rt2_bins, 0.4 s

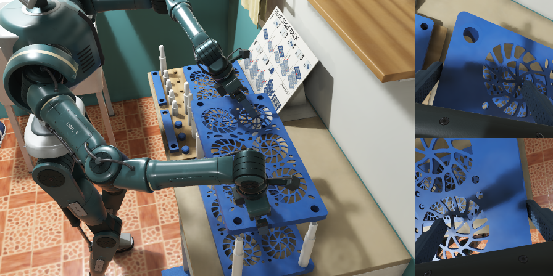R 550 -501 272, 18 27 -95, 12 -96 -25, 110. L 583 -118 273, 53 -11 -84, 16 -96 23, 110. Base. Camera 390 -1112 1086, 5 73 -69, 100 -8 -1

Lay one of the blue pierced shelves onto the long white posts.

0 128 123 128 128 128 128 0 128 123 128 128 128 128 0 128 128 128
